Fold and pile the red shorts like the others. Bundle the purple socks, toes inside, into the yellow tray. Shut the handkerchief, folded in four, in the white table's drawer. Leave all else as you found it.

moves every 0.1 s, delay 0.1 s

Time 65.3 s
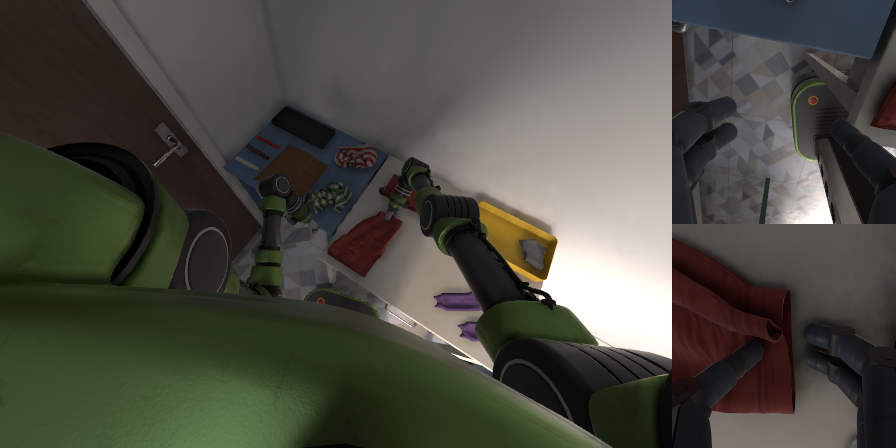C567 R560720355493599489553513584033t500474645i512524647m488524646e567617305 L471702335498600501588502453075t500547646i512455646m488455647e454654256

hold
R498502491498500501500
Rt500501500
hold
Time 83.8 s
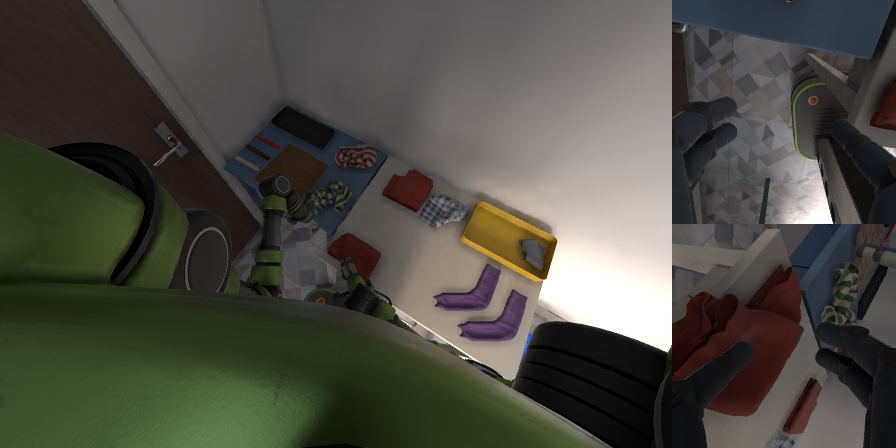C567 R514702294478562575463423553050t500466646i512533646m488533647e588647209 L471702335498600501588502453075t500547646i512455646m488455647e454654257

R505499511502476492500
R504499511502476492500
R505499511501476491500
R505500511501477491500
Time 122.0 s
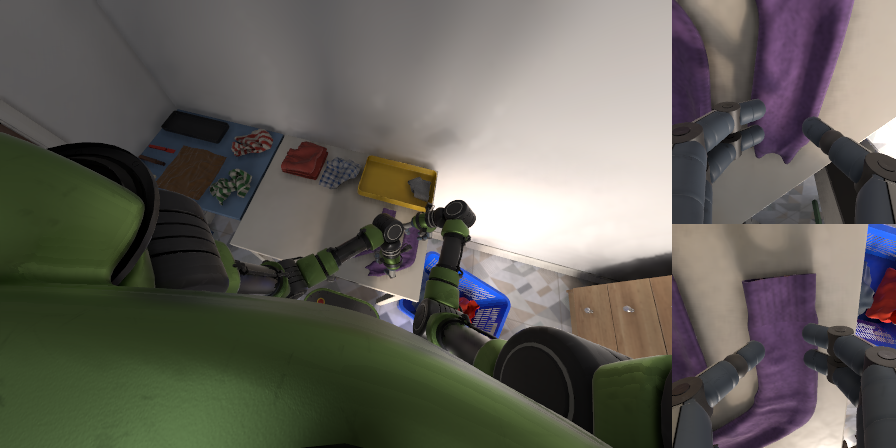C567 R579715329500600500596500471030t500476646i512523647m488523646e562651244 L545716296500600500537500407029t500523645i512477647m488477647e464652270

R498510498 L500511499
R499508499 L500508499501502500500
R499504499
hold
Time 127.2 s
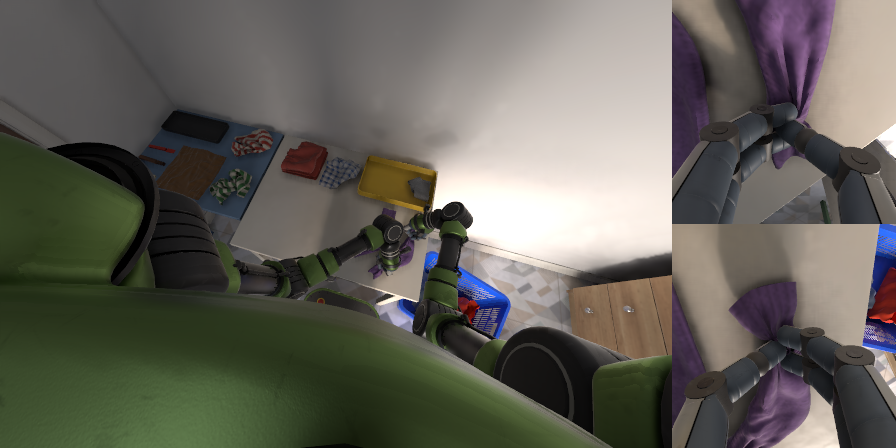C567 R578717328500600500596500471000t500493645i512503646m488503646e561651244 L544717296500600500533500406000t500502643i512501645m488502645e464652270

R493485505 L493485504
R492486506 L491487506
R490487508 L490487507
R489488509 L489488509
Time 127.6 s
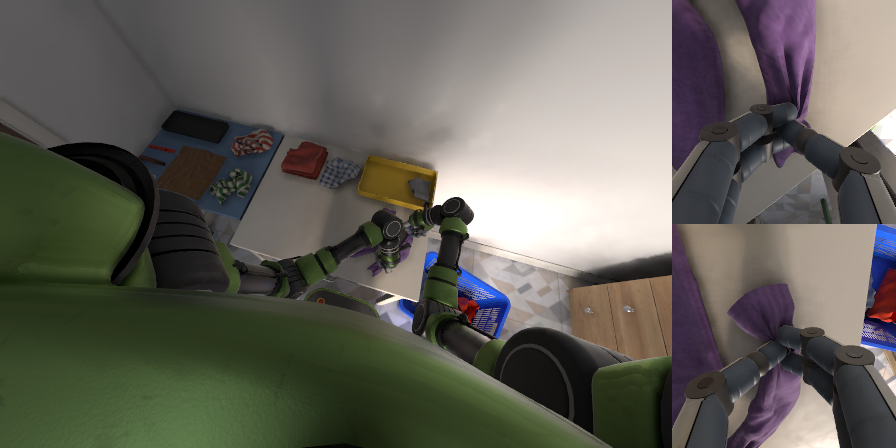C567 R576712330500600500596500471000t500493645i512503646m488503646e561651244 L543712298500600500533500406000t500502643i512501645m488502645e463652270

R488488511 L488489510
R487490512 L487490511
R486491512 L486491512
R488493510 L488493511
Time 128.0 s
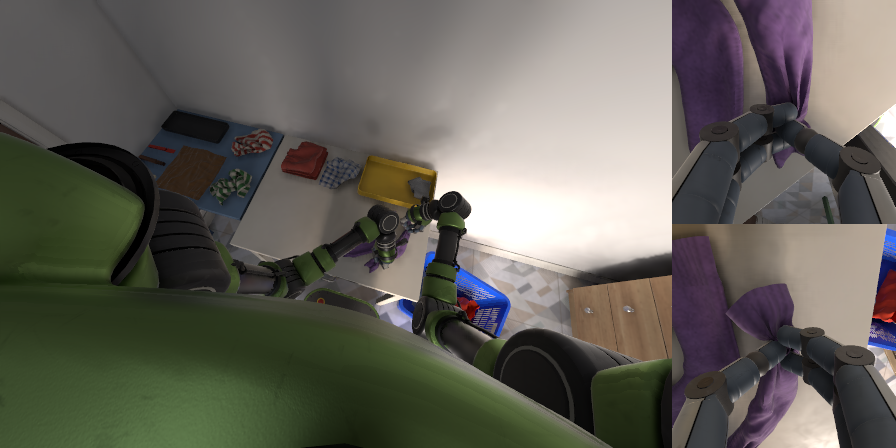C567 R572708333500600500596500471000t500493645i512503646m488503646e561651246 L539708301500600500533500405000t500502643i512501645m488502645e462652269

R490495508 L490496508
L494498505
hold
hold
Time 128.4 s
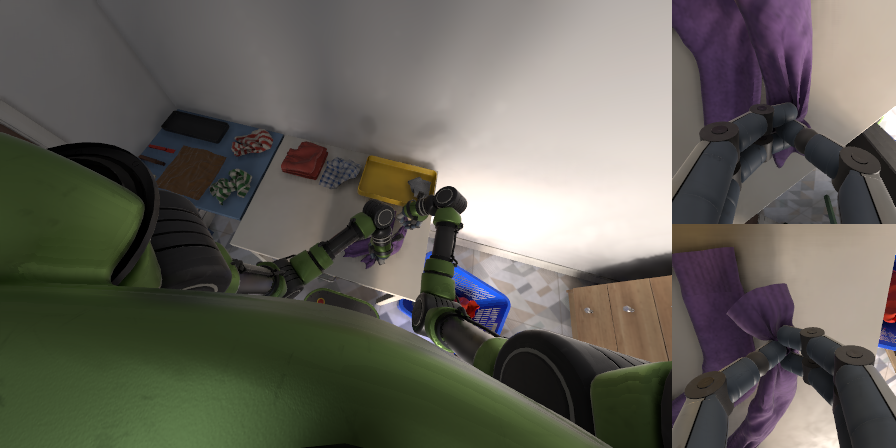C567 R569707336500600500596500471000t500493645i512503646m488503646e561651248 L536707304500600500533500406000t500502643i512501645m488502645e461652269

R499499500 L499499499
hold
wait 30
R498498500 L498498500
R496496500 L496497501501500499500
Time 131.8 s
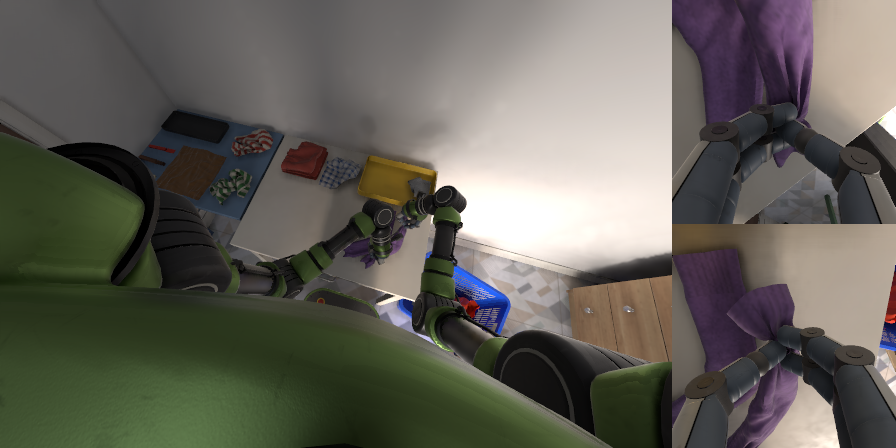C567 R569706337500600500596500471000t500493645i512503646m488503646e561650249 L536707305500600500533500406000t500502643i512501645m488502645e460652269

R493494502 L493495502501499498500
R490493503 L490493503502499498500
R488493504 L487492504503499497500
R487493505 L486492505503499497500
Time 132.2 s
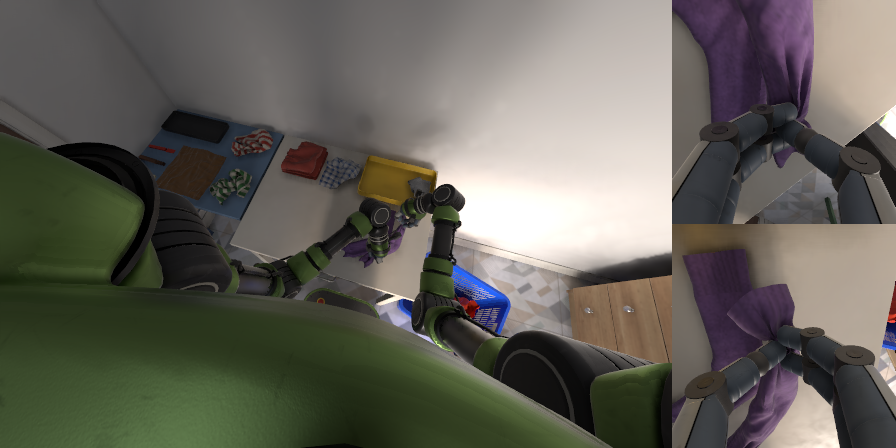C567 R567705337500600500596500471000t500493645i512503646m488503646e561650249 L534705305502600501533501406000t500502643i512501645m488502645e459652268

R486494506 L485494505504498496500
R486495506 L485495505504498496500
R487496506 L486497506504498496500
R488498505 L487498506504499497500
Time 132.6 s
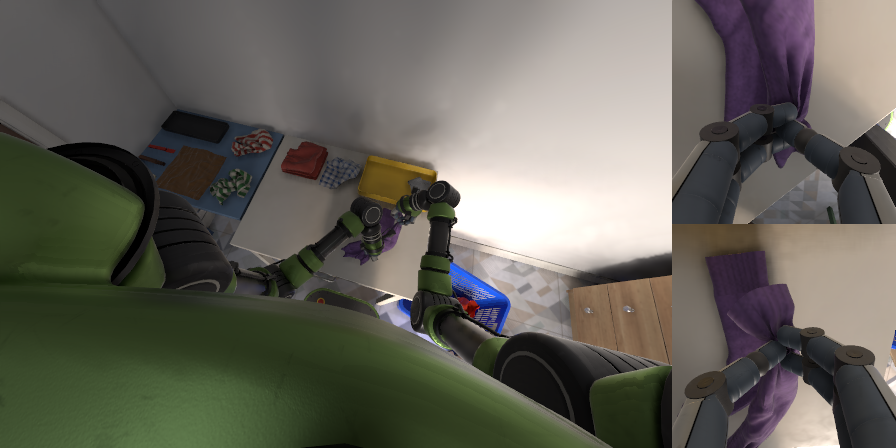C567 R563703339500600500596500471000t500493645i512503646m488503646e560650250 L529703307506600505535503406000t500502642i512501645m488502645e455653265

R488501505 L489501506502499498500
R490504506 L490505506500500500500
R491508506 L492509506
R493512506 L493512506499501502500
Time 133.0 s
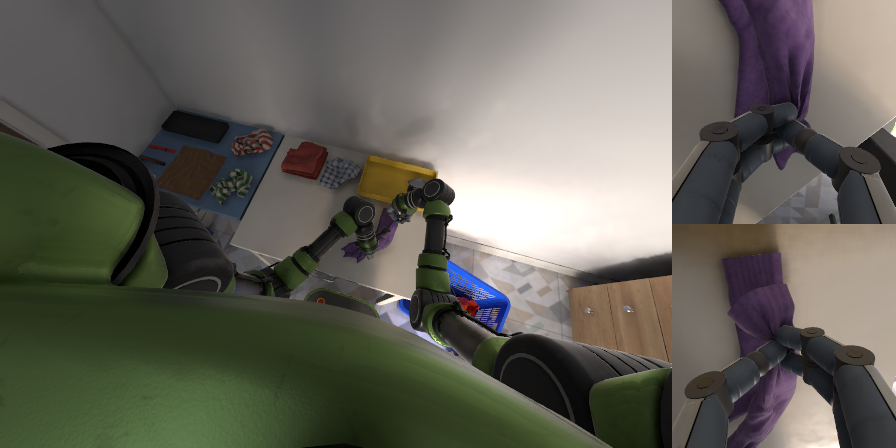C567 R559704341500600500596500471000t500493645i512503646m488503646e560650251 L526704310508599507536504407000t500502642i512501645m488502645e452653263

R493514506 L493515506499501502500
R494516506 L493515506498501502500
R494515506 L493515506498501502500
R494514506 L494514506498501502500
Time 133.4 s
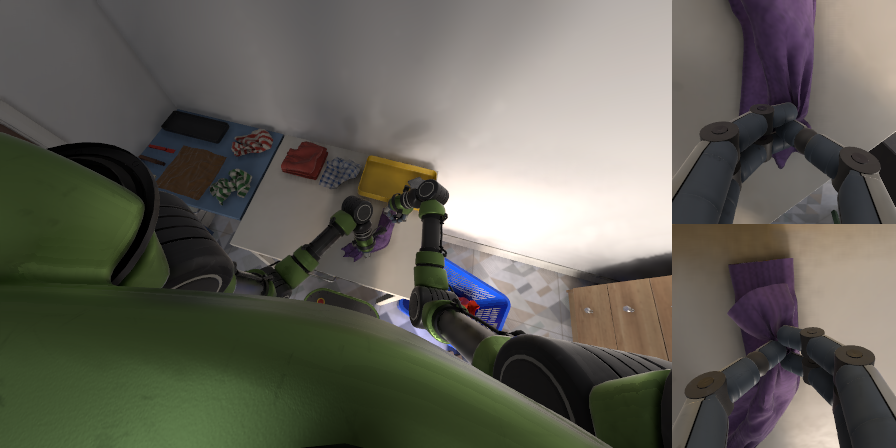C567 R557708344500600500596500471000t500493645i512503646m488503646e559649253 L524708312506600506535503406000t500502642i512501645m488502645e453653264

R493513505 L494514506498501503500
R493513505 L495513505498501503500
R494512505 L495512505498501503500
R495511505 L495511504498501502500
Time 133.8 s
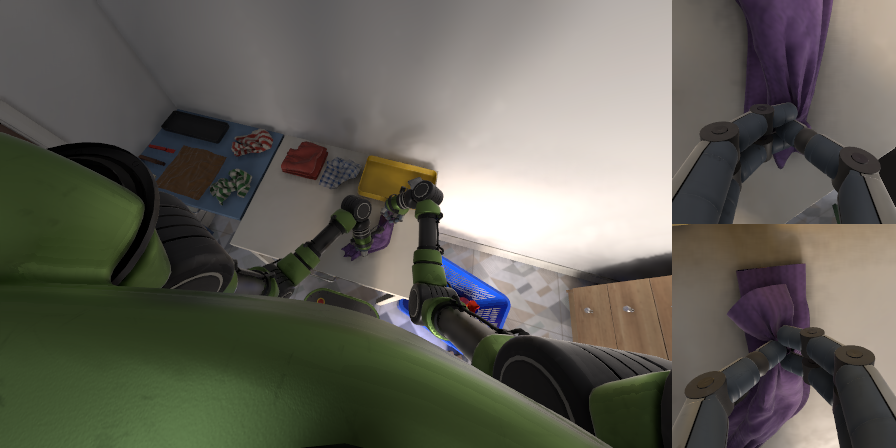C567 R555713345500600500596500471000t500493645i512503646m488503646e559649255 L522713314503600503534502406000t500502642i512501645m488502645e454653266

R495510504 L495510504498501502500
R496508503 L496509504
R496507501 L497507503499500502500
R498504501 L498505501499500501500
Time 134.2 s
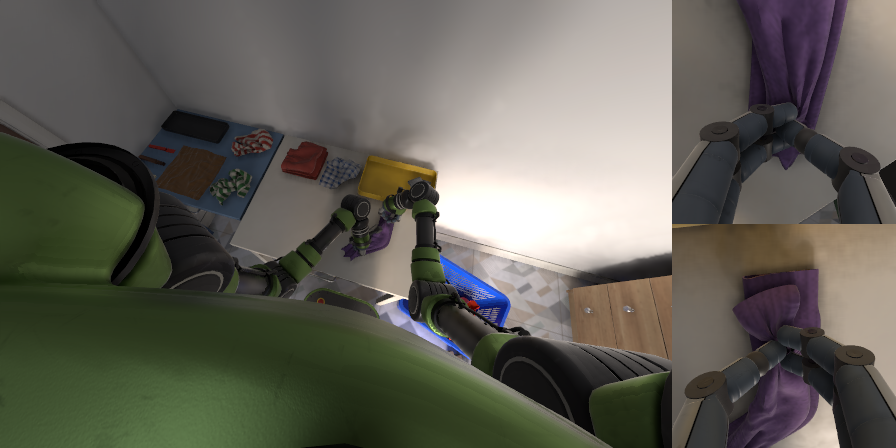C567 R554716347500600500596500471000t500493645i512503646m488503646e559648257 L521716315501600501533500406000t500502642i512501645m488502645e456653268

hold
R499501500 L499501499
hold
hold
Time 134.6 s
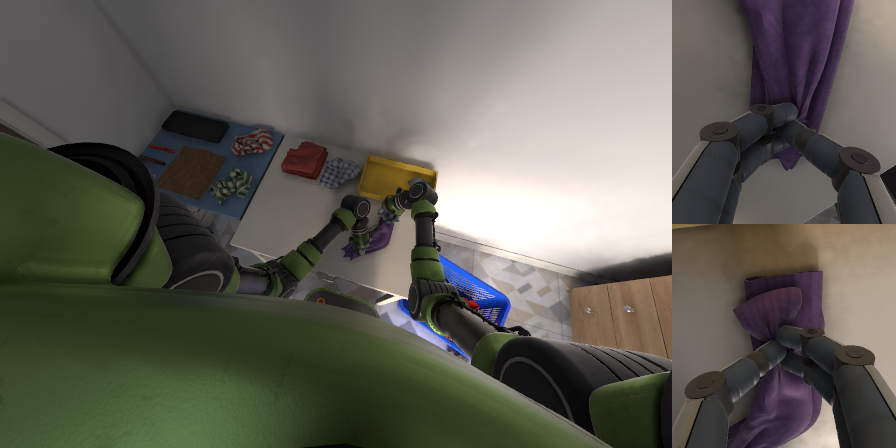C567 R553717347500600500596500471000t500493645i512503646m488503646e559648257 L520717315500600500533500406000t500502642i512501645m488502645e456653268

hold
R500500500500504500500 L499500500501503500500
R501500501500507500500 L498501499502506499500
R502501502500511500500 L498501499503509498500
R502501503500513500500 L498502499503511497500
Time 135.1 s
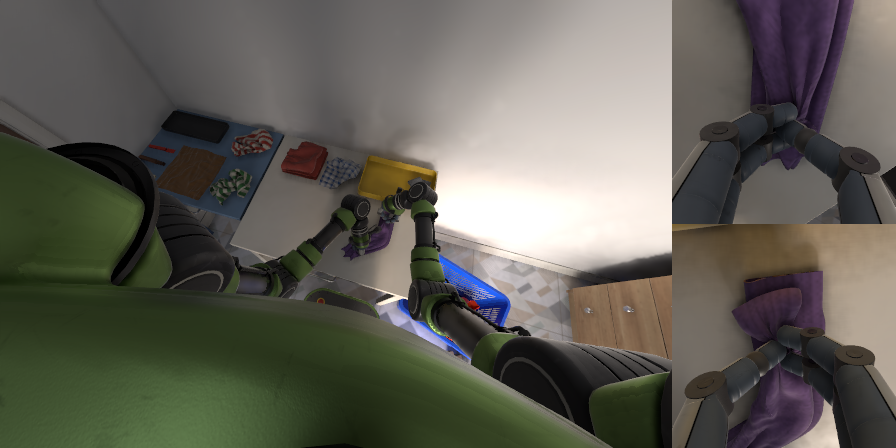C567 R554718348500600500595500468000t500493645i512503646m488503646e559648257 L520718316501600501531501405000t500502642i512501645m488502645e456653268

R502501503500513500500 L498502499503511497500
R502501502501512500500 L498501499503511497500
R501501501501509500500 L498501499
hold
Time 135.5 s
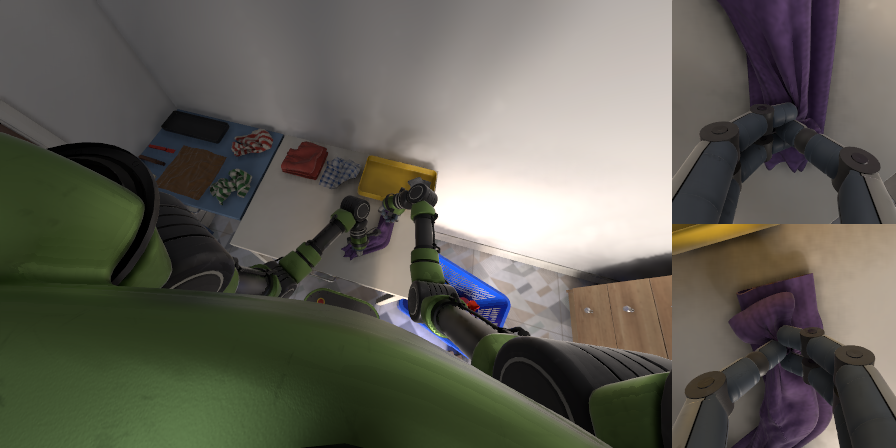C567 R554718349500600500590500456000t500493645i512503646m488503646e559648256 L520718316504600504520503402000t500502642i512501645m488502645e456653268

hold
hold
hold
hold
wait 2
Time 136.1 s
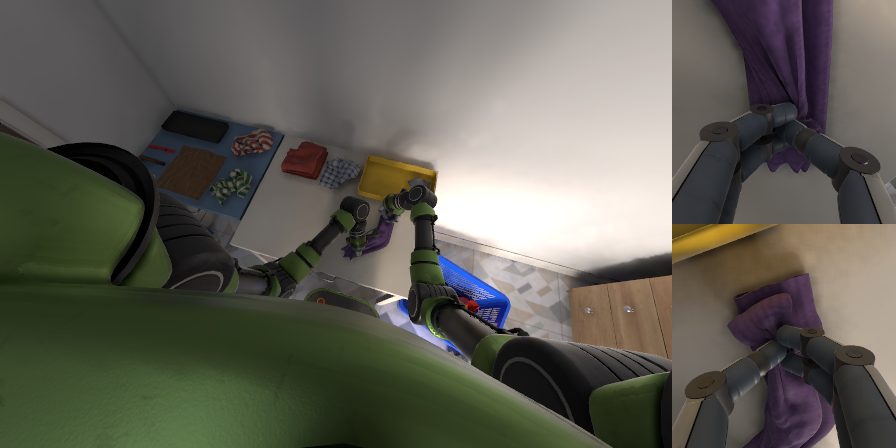C567 R554718349500600500588501452000t500493645i512503646m488503646e559649255 L519718316505600505516504401000t500502642i512501645m488502645e455653267

R501500500
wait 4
Rt500526483i500480488m500481489 Lt500480487i500517489m500516490
Rt500509493i500495495m500496496 Lt500496496i500501496m500500497
Rt500489500i500514500m500514500 Lt500516502i500484500m500481501
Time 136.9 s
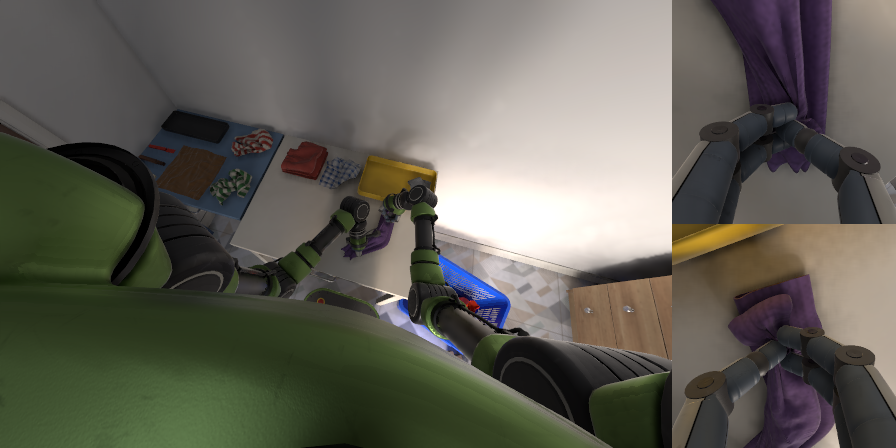C567 R555718349500600500588501452000t500493645i512503646m488503646e559649256 L519718316505600505516504401000t500502643i512501645m488502645e455653267

Rt500482501i500517501m500518501 Lt500523503i500478501m500475502
Rt500479502i500522501m500521501 Li500478502
R499499499t500488501i500513501m500513501 Li500486502
Rt500496500i500506500m500506500
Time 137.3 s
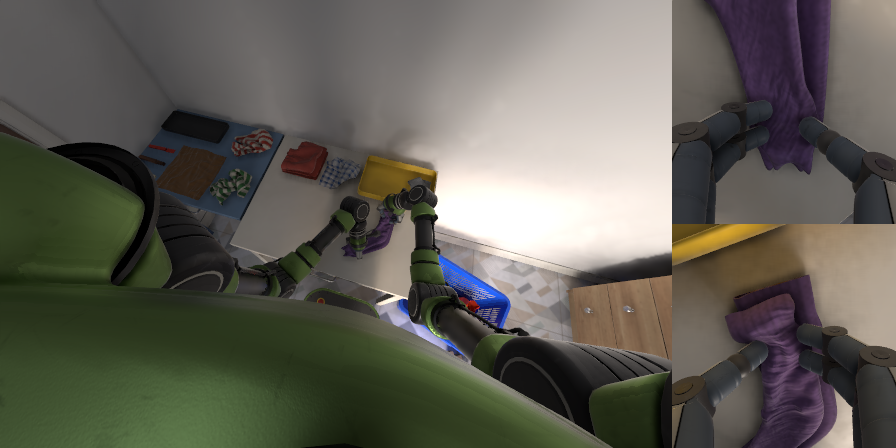C567 R555718349500600500588501452029t500476645i512521646m488521646e559649256 L519718316505600505516504401026t500523645i512480646m488479647e455653267

Rm500501500
hold
Rt500504499i500497499m500497499
Rt500507498i500494499m500495499
Rt500507498m500495499
hold
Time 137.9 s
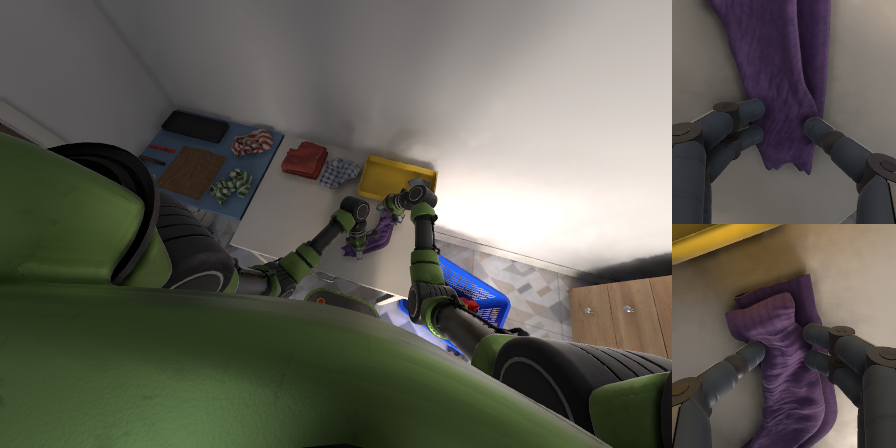C567 R555718349500600500588500452028t500477645i512522646m488522646e559649256 L519718316505600505516504401032t500525645i512476647m488476647e455653267

Rt500501500m500498500
Rt500499501m500500501
Ri500501501
Rt500499501
Rt500499501
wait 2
R500497499500499499500 L500497499500500499500t500503500i500497500m500497500
R500494499t500496500i500503500m500504500 L499493499501500498500t500511500i500489500m500489500
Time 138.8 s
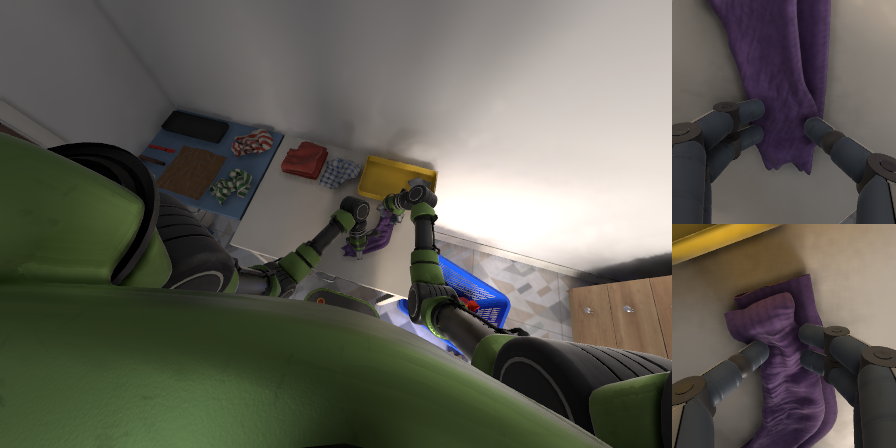C567 R555718349500600500588500452024t500479645i512520646m488520646e559649256 L519718316505600505516504401032t500525645i512476647m488476647e455653267

R500489499500498500500t500488501i500512501m500512501 L498489499501499496500t500516500i500484500m500484500
R501486499500497500500t500481500i500519500m500519500 L497485498502499494500
R501483500500496500500t500483500i500517500m500517500 L496483498502498493500
R502483500500496500500 L495483497502498492500
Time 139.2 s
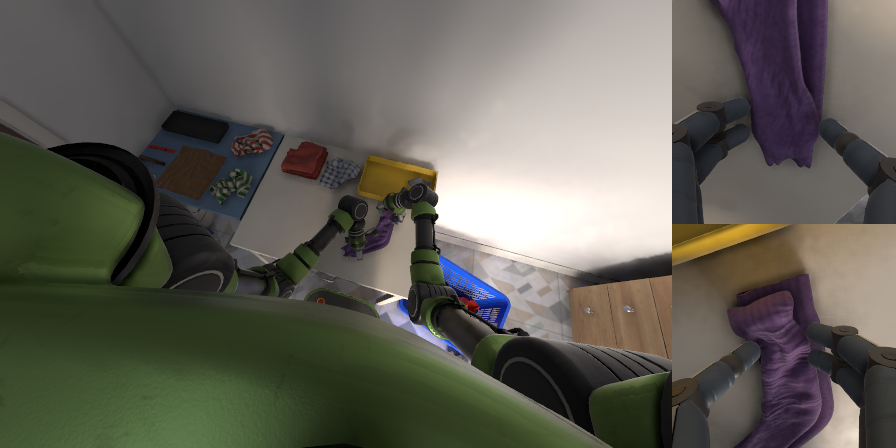C567 R555716349500600500588500453044t500469646i512529647m488530647e559649255 L519716316508599506517504402059t500539645i512463647m488463647e454653266

R503483500500496500500 L494484497502498491500
R504484499500496500500 L493487497502498490500
R507485499500495500500 L492489497502498488500
R510486497500495500500 L491491497502498487500
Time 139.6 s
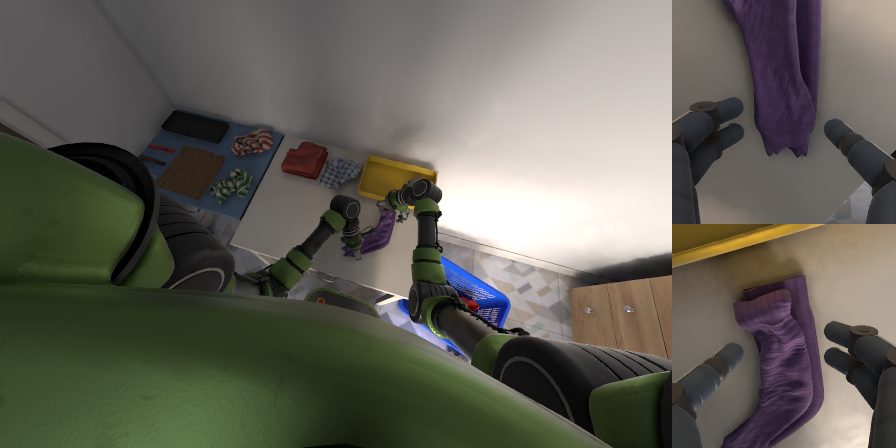C567 R556711349500600500590500457065t500458645i512540647m488540646e559649256 L518711315518598508519504402064t500541645i512460647m488460647e450653261

R516488496500494500500 L489492496502498486500
R521489494500494500500 L488492496503498486500
R527490493500494500500 L486493495503497486500
R531491492499494500500 L485495495503497486500
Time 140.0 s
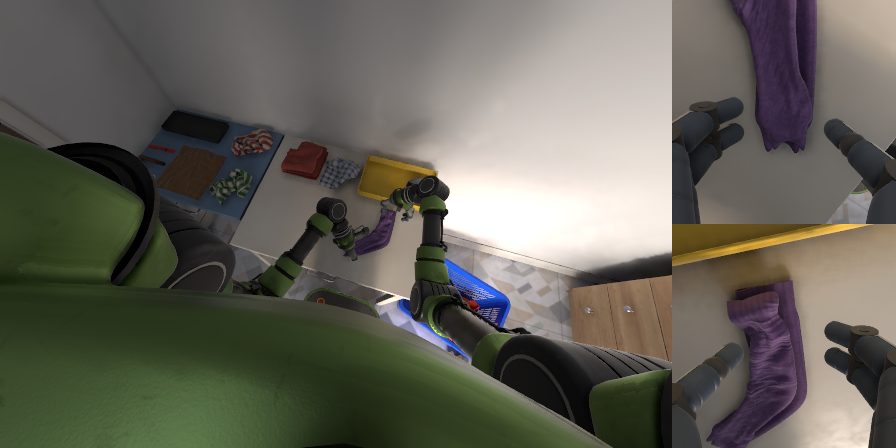C567 R560707348500600501593500463065t500458645i512540647m488540646e560648256 L515708314532594510522503403064t500541645i512460647m488460647e445653254

R533492491499495500500 L484496495502498487500
R532493491500495500500 L485497496502498488500
R528495492500496500500 L487498496502498490500
R522496494 L490499496501498492500
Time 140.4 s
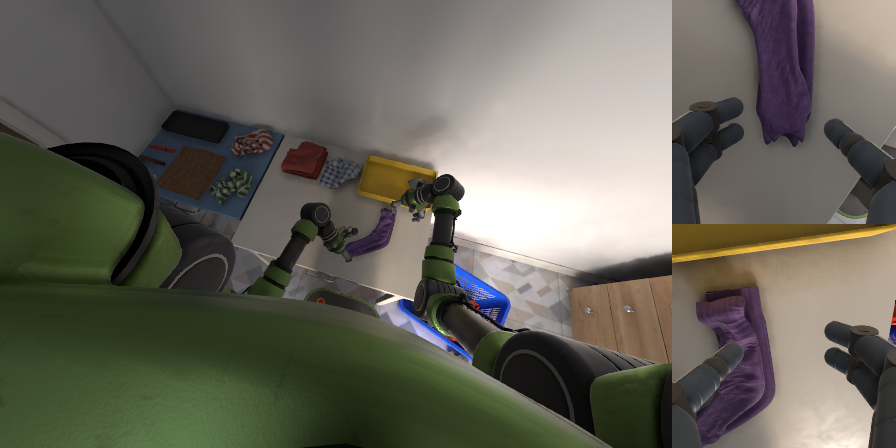C567 R570704346500600500595500468065t500458645i512540647m488540646e563648257 L511706313545588514525503403064t500541645i512460647m488460647e442652246

R514498496 L493500498501499495500
hold
R502499498
hold
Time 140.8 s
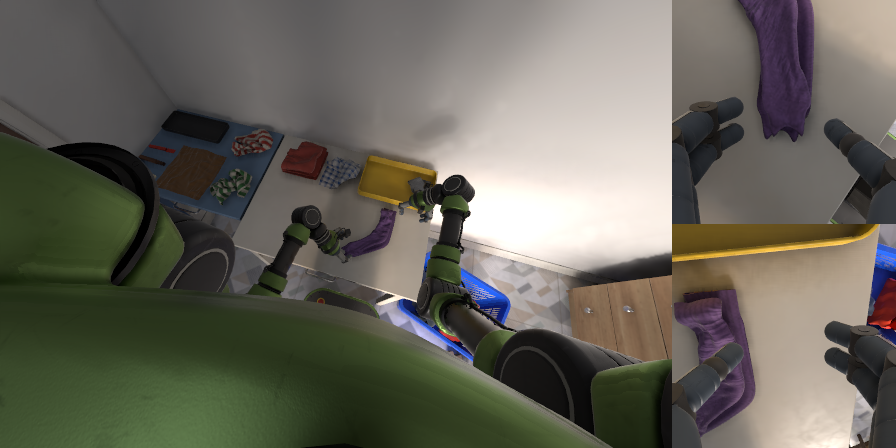C567 R576704345500600500596500471065t500458645i512540647m488540646e565648258 L508706313551585516527502404064t500541645i512460647m488460647e441651242

L500499499
hold
Lt500502500i500498500m500498500
Lt500510503i500490502m500490502
Lt500519503i500478502m500481502
Lt500525501i500475501m500472500
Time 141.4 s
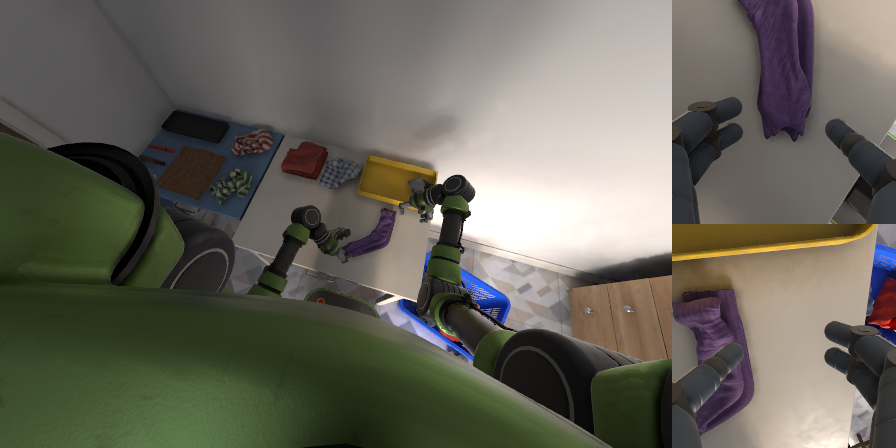C567 R576704344500600500596500471065t500458645i512540647m488540646e565648257 L508706313551585516527502404070t500544646i512457647m488457647e441651242

Lt500523498i500477498m500480499
Lt500516497i500485497m500484497
Li500492498m500492498
hold
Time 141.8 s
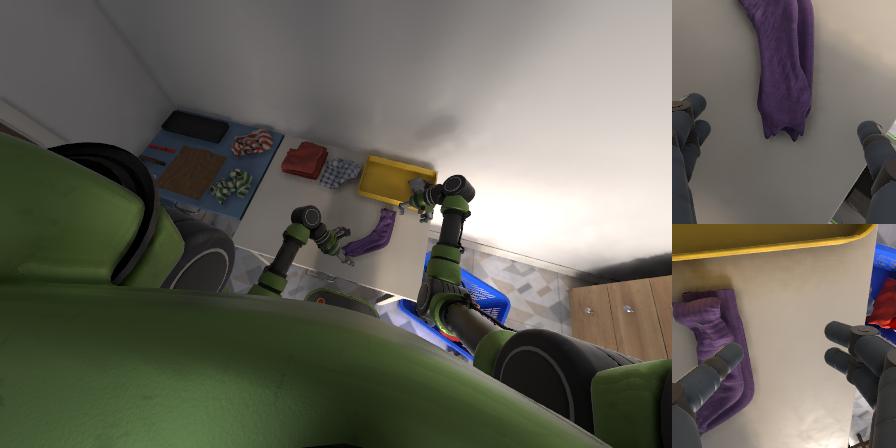C567 R576704344500600500596500471065t500458645i512540647m488540646e565648257 L508706313551585516527502404125t500572646i512429647m488431648e441651242

hold
L500500499t500491500i500509500m500509500
L501501499500500501500t500488500i500512500m500512500
L502502500500500502500t500488500i500511500m500511500
L503502500500500503500t500489500i500511500m500511500
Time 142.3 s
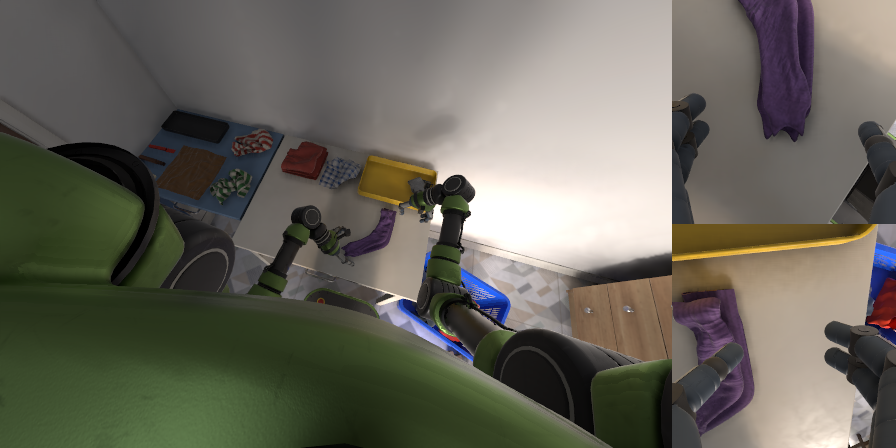C567 R576704344500600500596500471065t500458645i512540647m488540646e565648257 L508706313551585516527502404116t500567646i512434647m488434647e441651242

L504503500500500503500t500489500i500511500m500511500
L505504500500500504500t500489500i500511500m500511500
L505506500500500504500t500489500i500511500m500511500
L505507500500500505500t500489500i500511500m500511500
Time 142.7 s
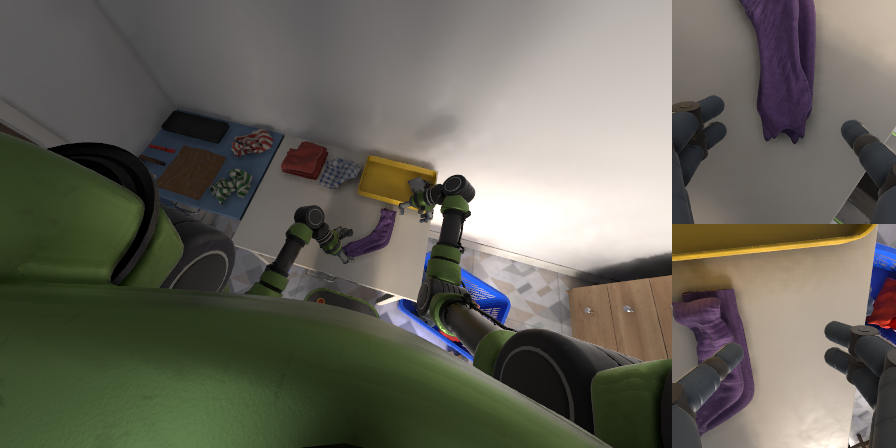C567 R576704344500600500596500471065t500458645i512540647m488540646e565648257 L509707313548586515527503404090t500554646i512447647m488447647e441651243

L505507500501500505500t500500499i500501500m500500499
L505507500501500506500t500491500i500507500m500507500
L505507501501500506500t500497500i500503500m500503500
L504508500500500505500t500495500i500504500m500505500
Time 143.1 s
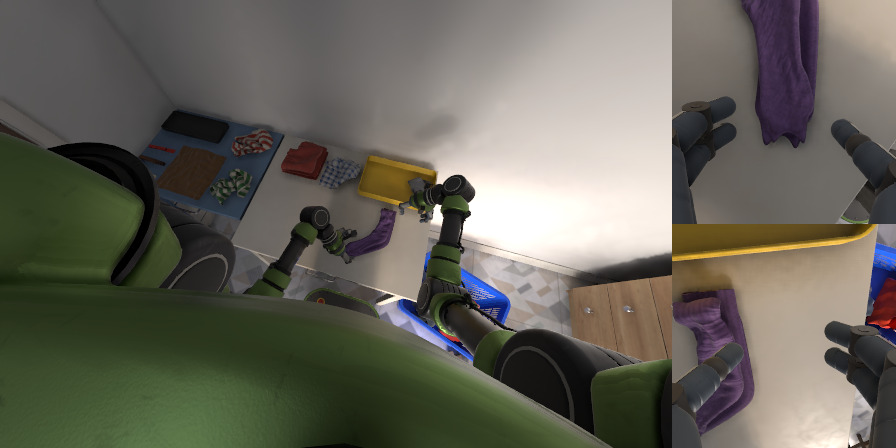C567 R576704344500600500596500471065t500458645i512540647m488540646e565648257 L511710313543589516526505404075t500546645i512455647m488454647e441651246

L503508500500500505500t500493499i500505499m500506499
L502509499500500505500t500482497i500514498m500514498
L502509500500500504500t500496500i500503500m500504500
L501509500500500503500t500506501i500497501m500497501
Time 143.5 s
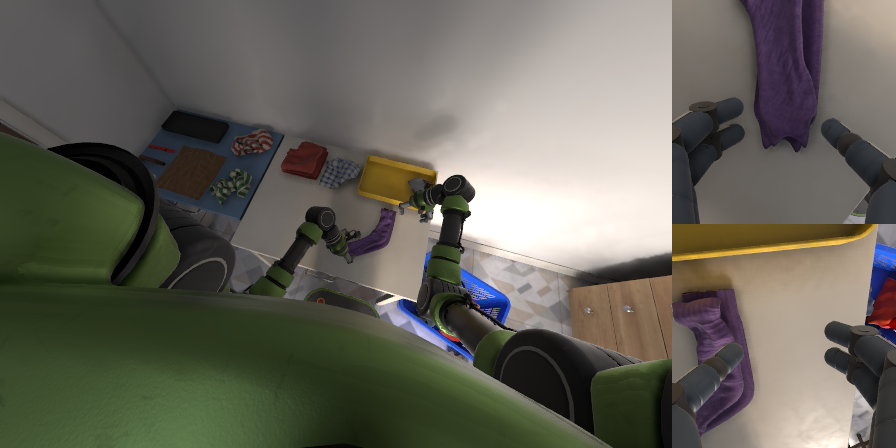C567 R576704344500600500596500471065t500458645i512540647m488540646e565648257 L512713313537591516526506404056t500536645i512463646m488463646e442652248

L500510500500500502500i500494501
L500510499
L499510499t500502500
L499510499
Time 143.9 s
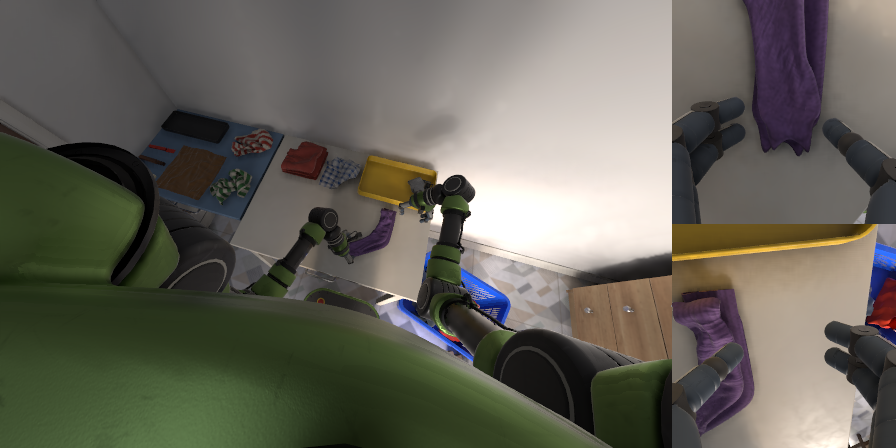C567 R576704344500600500596500471065t500458645i512540647m488540646e565648257 L512716314535592516526507404063t500541646i512461647m488461647e442652249

L499509499
L500508499
L500506499
L500505499
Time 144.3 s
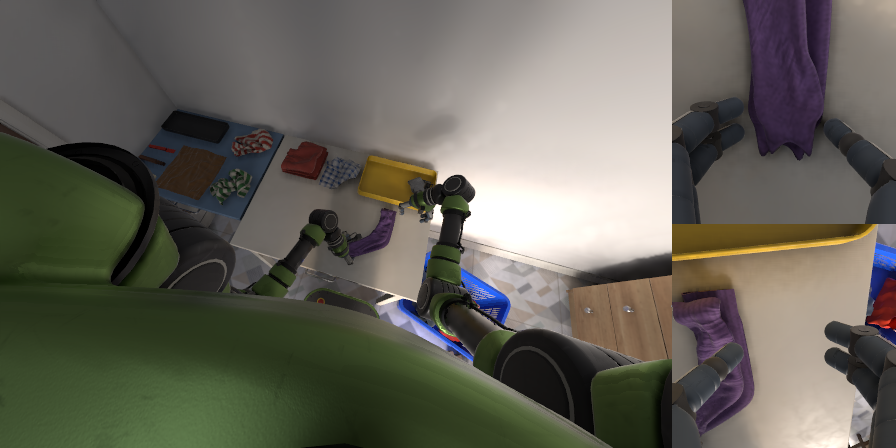C567 R576704344500600500596500471065t500458645i512540647m488540646e565648257 L512719313535592516526507404063t500541646i512460647m488461647e442652250

hold
hold
hold
L500502499t500496500i500504500m500504500
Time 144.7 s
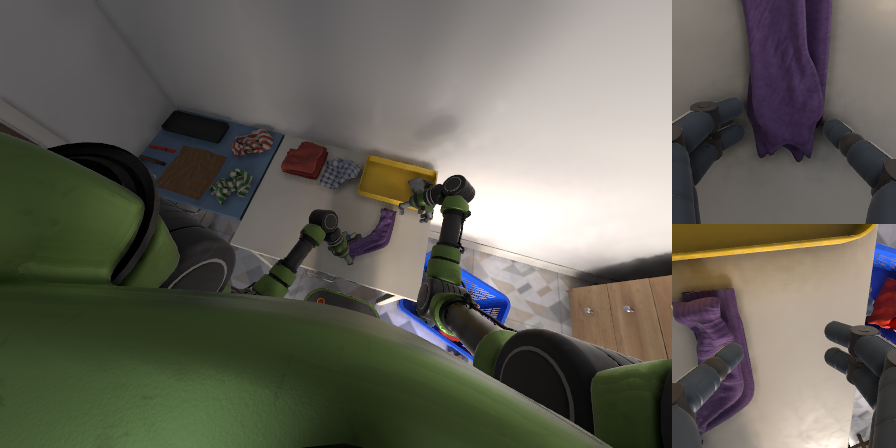C567 R576704345500600500596500471065t500458645i512540647m488540646e565648258 L512720314535592515526506404063t500541645i512460647m488461647e443652250

L500501499t500495500i500505500m500505500
Li500505500
Lt500495500i500505500m500505500
Lt500495500i500505500m500505500
Lt500495500i500505500m500505500
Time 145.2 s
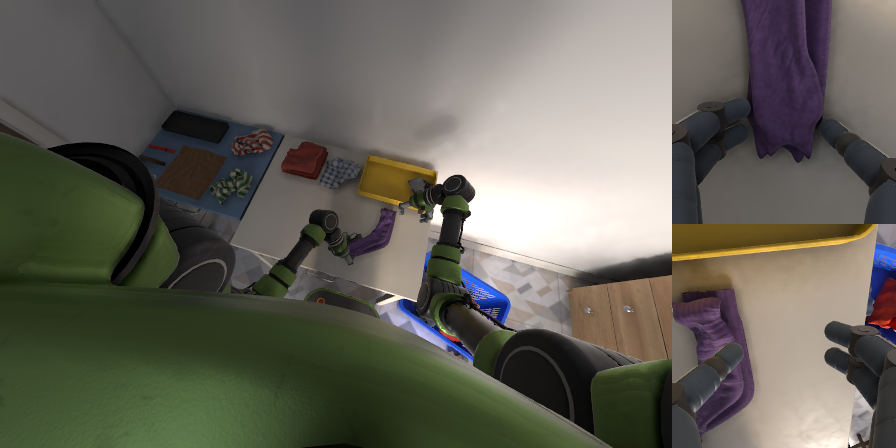C567 R576704345500600500596500471065t500458645i512540647m488540646e565648258 L513719314535592516526506404055t500537645i512466647m488464647e443652250

L499501499501500501500t500495500i500505500m500505500
L499501499502500501500t500495500i500506500m500505500
Lt500495500i500506500m500506500
Li500506500m500506500
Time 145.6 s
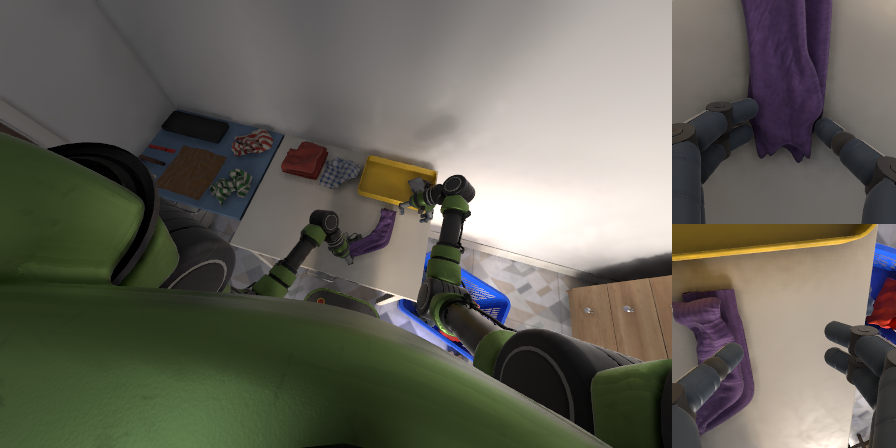C567 R576704345500600500596500471065t500458645i512540647m488540646e565648257 L513719313534592516526508404045t500533645i512472647m488469647e442652250

L499501500502500500500t500495500i500506500m500506500
Lt500495500i500506500m500506500
L499501500502500501500t500495500i500506500m500506500
L499501499502500501500t500495500i500506500m500506500
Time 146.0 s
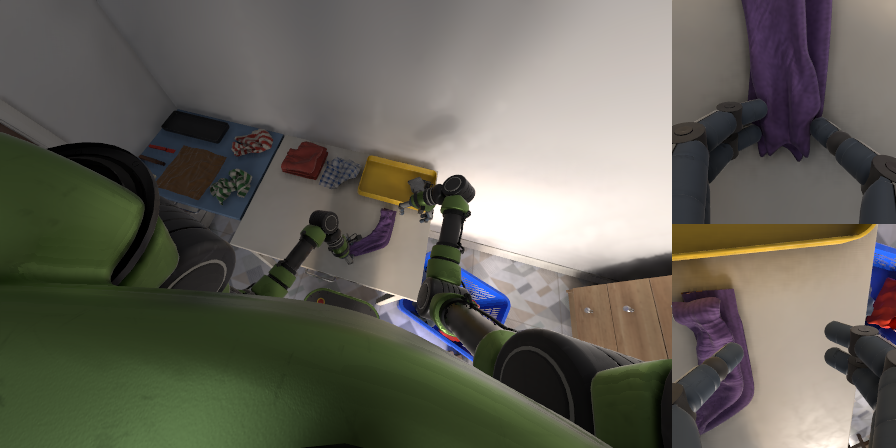C567 R576704345500600500596500471065t500458645i512540647m488540646e565648257 L512719314535592517526509404035t500529645i512479647m488475647e442652250

L499501499503500501500t500495500i500506500m500506500
Lt500495500i500506499m500506499
L500502499503500501500t500495500i500506499m500506499
L500502499503500501500t500495500i500505500m500506500
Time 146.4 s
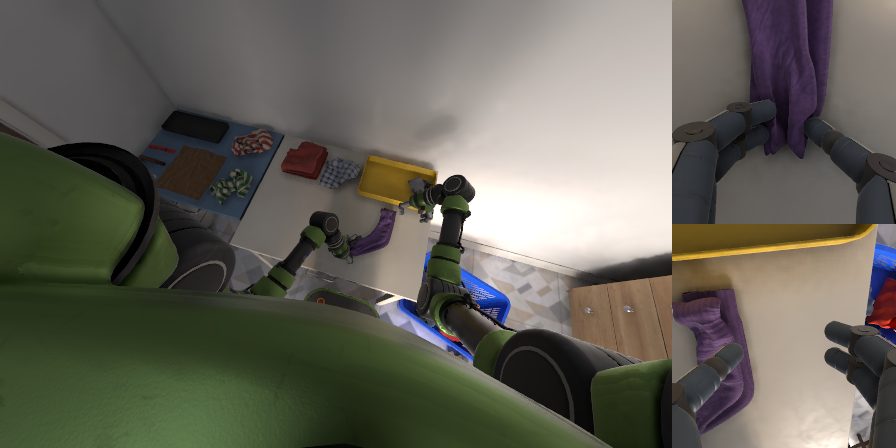C567 R576704345500600500596500471065t500458645i512540647m488540646e565648257 L512719313534592520526511404023t500524645i512486647m488482647e441652249

L500502499504500501500t500496500i500505500
L499502499504499501500t500496500i500504500m500505500
L499502500505499501500t500496500i500505500m500506500
L499502499505500502500t500496501i500505500m500506500
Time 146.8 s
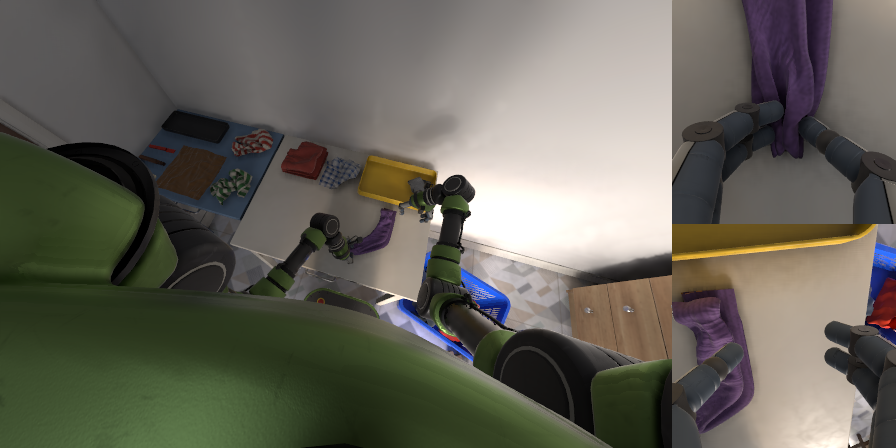C567 R576704345500600500596500471065t500458645i512540647m488540646e565648258 L513719313533592523526514404013t500520645i512491646m488487647e440652248

Lt500496501i500505500m500506500
Lt500496501i500505500m500506500
L499502500t500495500i500505500m500506499
Lt500495500m500507499
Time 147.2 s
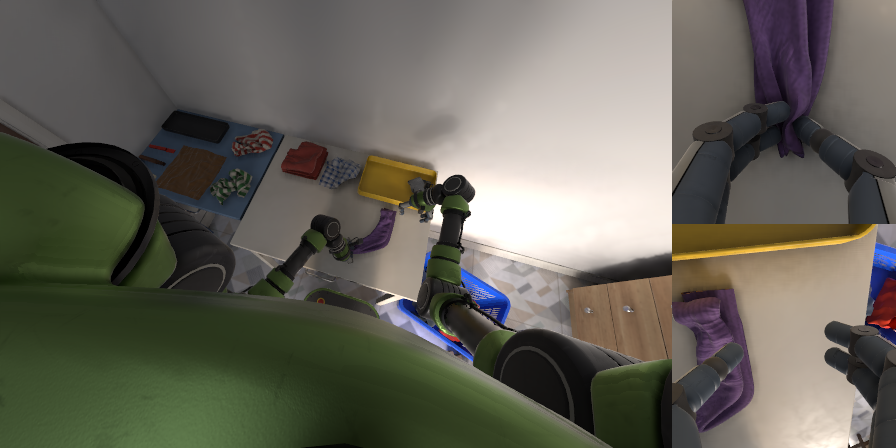C567 R576704345500600500596500471065t500458645i512540647m488540646e565648258 L512719314532591526525518405004t500515646i512497647m488492647e439652247

Lt500494499m500507499
Lt500494499m500507499
Lt500493497i500507497m500506497
Lt500481491i500516492m500515493
Lt500471483i500524486m500523487
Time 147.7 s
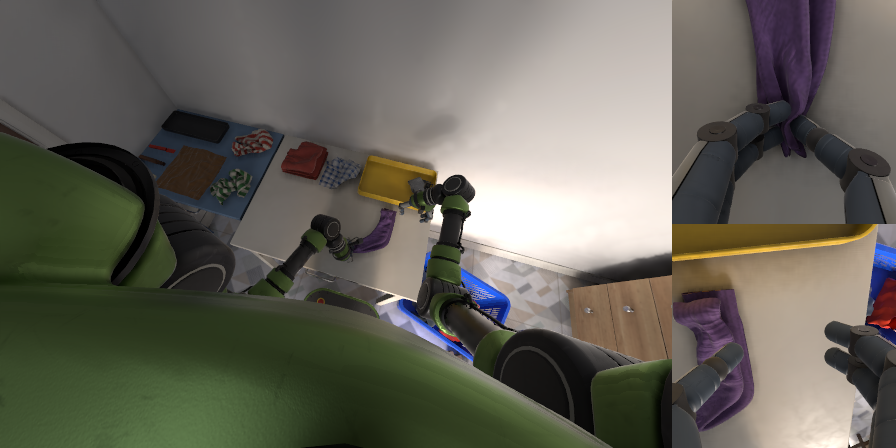C567 R576704345500600500596500471065t500458645i512540647m488540646e565648257 L512719314532591527525519405000t500513646i512497648m488494648e439652247

Lt500470481i500526484m500526485
hold
hold
hold
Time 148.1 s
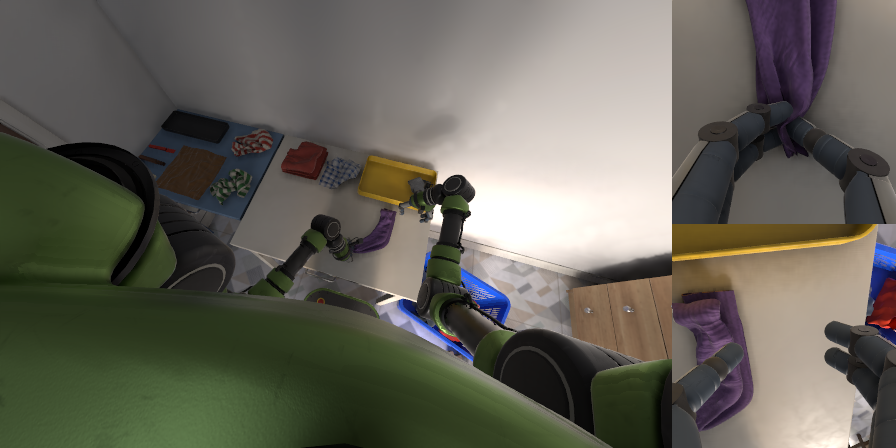C567 R576704344500600500596500471065t500458645i512540647m488540646e565648257 L512719314532591527525519405000t500510644i512498647m488495647e439652247

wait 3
L501500498498499500500
L502497499497499501500
L504493500495498502500
L506489502493498503500
L508486503491497504500t500476487i500522488m500521489
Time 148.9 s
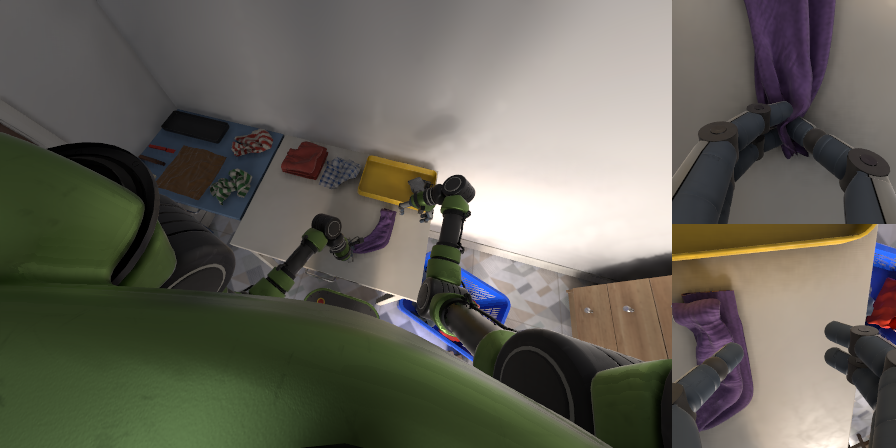C567 R576704345500600500596500471065t500458645i512540647m488540646e565648257 L513719314531592525526517405000t500510644i512498647m488495647e440652248

L509484504490497504500t500482491i500517491m500516492
L510484504489496504500t500487494i500513493m500512494
L511483504489496505500
L512484504491496506500
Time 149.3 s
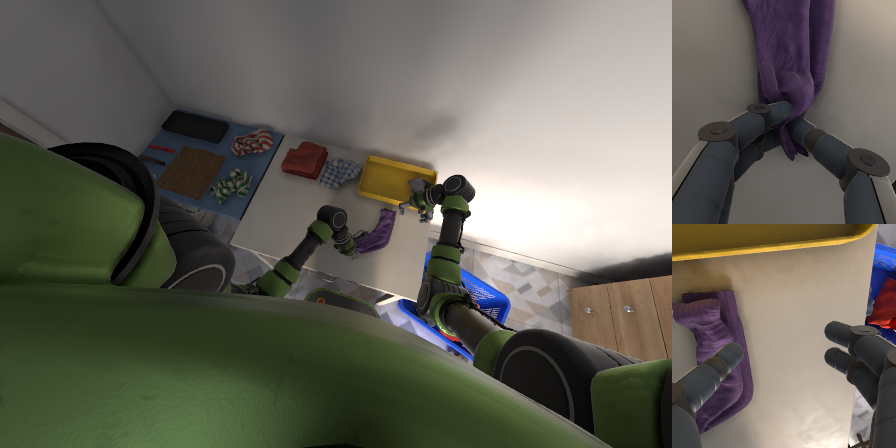C567 R576704344500600500596500471065t500458645i512540647m488540646e565648257 L515714315526595516529508405000t500510645i512498647m488495647e444653254

L513484504492495508500
L513485505494495509500i500513494
L514485505495495509500
L515486505495495509500
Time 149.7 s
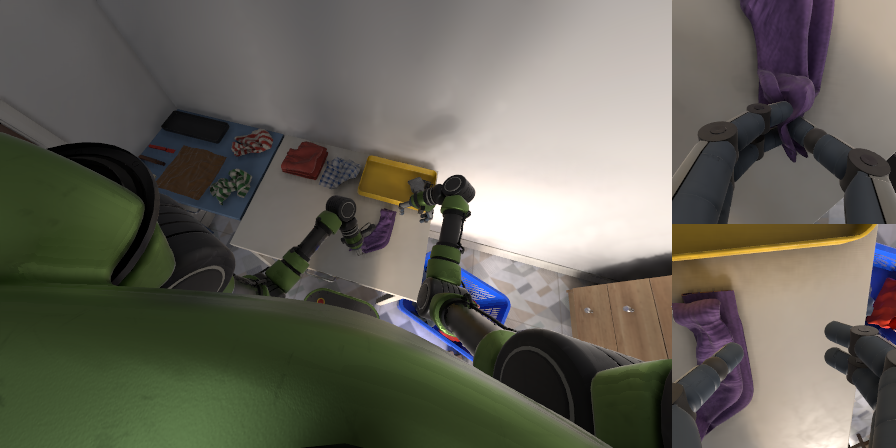C567 R576704344500600500596500471065t500458645i512540647m488540646e565648257 L519709316518598508534502406000t500510645i512498647m488495647e449653261

L515486505495495509500
L515487505495495509500
L514489504496495509500
L512491503497496507500
